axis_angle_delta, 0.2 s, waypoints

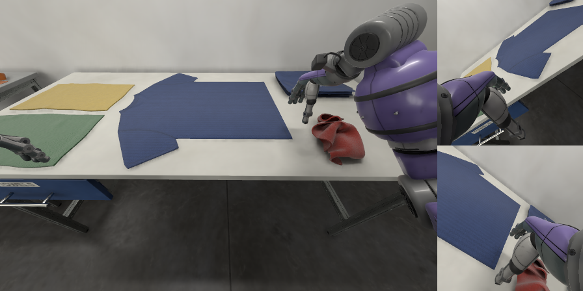R 597 -246 916, 0 0 -100, 100 0 0, 91, tips 15 -6 124, 21 99 125, 4 100 125, -12 101 122. L 348 376 922, 0 0 -100, -100 0 0, 92, tips 15 7 124, 21 -100 125, 4 -100 125, -12 -101 122. Base. Head 0 46. Camera 205 0 1159, 70 0 -72, 0 -100 0

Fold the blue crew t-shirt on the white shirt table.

right position: 0.4 0.0 -1.3; rotation: 0.97 -0.20 -0.15 0.1; gripper: 7.0; thumb: 0.0 1.3 0.0; index: 0.0 -1.2 0.0; middle: 0.0 -1.2 0.0; ring: 0.0 -1.2 0.0
left position: 2.8 -1.9 -0.6; rotation: -0.30 -0.95 0.10 0.3; gripper: 7.9; thumb: 0.0 -1.0 0.0; index: 0.0 0.9 0.0; middle: 0.0 0.7 0.0; ring: 0.0 0.7 0.0
head: -0.1 0.0
